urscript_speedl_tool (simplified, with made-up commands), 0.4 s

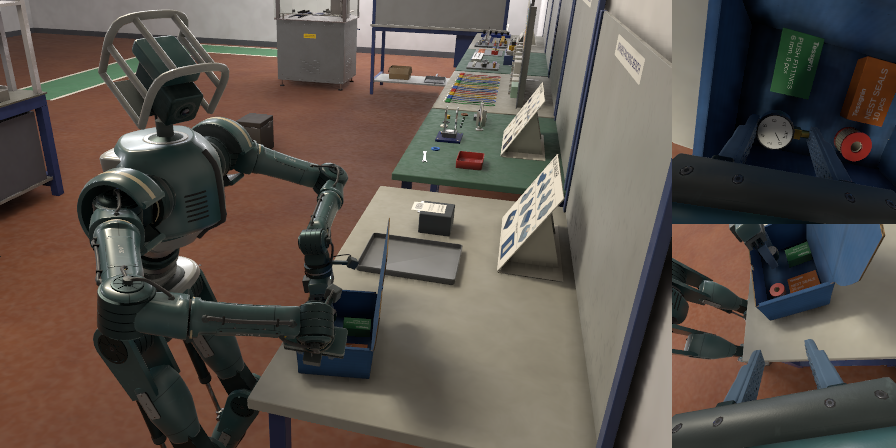R -29 727 970, -1 75 66, 99 10 -11, 50. L -9 855 1289, 17 98 -3, -10 -1 -100, 59. Base. Camera 903, 1 42 91, 100 -1 0

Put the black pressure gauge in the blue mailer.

right: speedl(in_tool([0.000, 0.000, 0.000, 0.00, 0.00, 0.00]), a=5)
right: rq_move(138)
left: speedl(in_tool([-0.009, -0.001, 0.058, 0.01, 0.00, 0.00]), a=5)
left: rq_move(81)
set_base([0.000, 0.000, 0.000])
